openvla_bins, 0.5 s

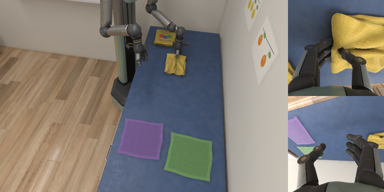R -15 -243 1543, 17 79 59, 32 -61 72, 55, tips 0 -37 145, 23 36 146, 0 36 147, -23 36 147. L 295 -360 1939, -2 71 70, -17 69 -70, 10, tips 0 14 144, 23 -14 146, 0 -14 146, -23 -13 146. Base. Camera 2071, 0 -64 -77

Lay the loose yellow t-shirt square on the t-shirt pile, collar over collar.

128 128 128 128 128 128 113 128 128 128 128 128 128 128 128 128 128 128 128 129 124 132 130 129 127 44 128 131 128 128 124 128 128 124 128 128 124 128 128 128 128
